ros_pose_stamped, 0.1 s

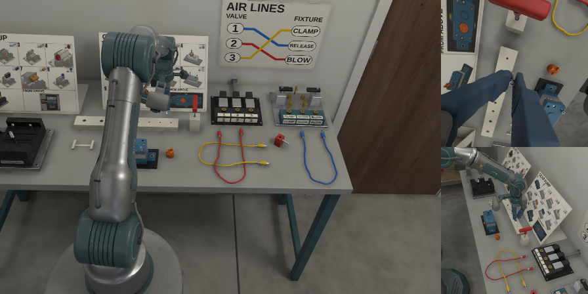R 653 115 984, 0 0 -100, -95 -30 0, 8. Camera -329 -312 1928, 66 14 -73, 27 -96 6
pose: {position: {x: 0.6527, y: 0.1151, z: 0.9839}, orientation: {x: -0.805, y: 0.593, z: -0.001, w: 0.001}}
gripper: {position: 0.0081}

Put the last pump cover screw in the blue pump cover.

pose: {position: {x: 0.6067, y: 0.1258, z: 0.9956}, orientation: {x: -0.806, y: 0.592, z: 0.001, w: -0.001}}
gripper: {position: 0.0000}
